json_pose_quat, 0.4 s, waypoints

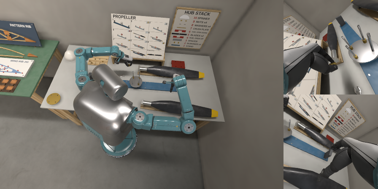R 452 -293 355, 0 0 -100, 97 26 0, 96, tips 15 -12 123, 21 106 124, 4 106 125. L 525 174 190, 5 0 -100, -73 68 -4, 4, tips 18 -33 125, 16 -58 126, 7 -45 62. Base. Camera -152 -368 1199, 41 23 -88, 55 -83 4
{"right": {"position": [0.452, -0.293, 0.355], "rotation": [0.002, -0.609, -0.793, 0.000], "gripper": 0.096, "thumb": [0.015, -0.012, 0.123], "index": [0.021, 0.106, 0.124], "middle": [0.004, 0.106, 0.125]}, "left": {"position": [0.525, 0.174, 0.190], "rotation": [0.022, -0.400, 0.916, -0.011], "gripper": 0.004, "thumb": [0.018, -0.033, 0.125], "index": [0.016, -0.058, 0.126], "middle": [0.007, -0.045, 0.062]}, "base": [0.000, 0.000, 0.000]}

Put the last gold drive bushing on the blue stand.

{"left": {"position": [0.498, 0.147, 0.210], "rotation": [0.145, -0.155, 0.977, 0.003], "gripper": 0.000, "thumb": [0.018, -0.041, 0.123], "index": [0.017, -0.049, 0.124], "middle": [0.007, -0.045, 0.063]}}
